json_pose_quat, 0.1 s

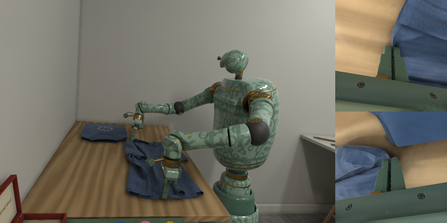R 602 -243 824, 24 37 -90, -2 -92 -39, 3. L 526 415 821, 8 0 -100, -3 -100 0, 2. Base. Camera 750 1291 1319, -22 -96 -19, -97 20 11
{"right": {"position": [0.602, -0.243, 0.824], "rotation": [0.195, -0.973, 0.033, -0.118], "gripper": 0.003}, "left": {"position": [0.526, 0.415, 0.821], "rotation": [0.001, 0.999, -0.015, 0.039], "gripper": 0.002}, "base": [0.000, 0.000, 0.000]}

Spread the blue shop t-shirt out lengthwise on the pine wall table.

{"right": {"position": [0.602, -0.243, 0.823], "rotation": [0.194, -0.973, 0.033, -0.119], "gripper": 0.002}, "left": {"position": [0.526, 0.414, 0.819], "rotation": [0.000, 0.999, -0.015, 0.039]}}
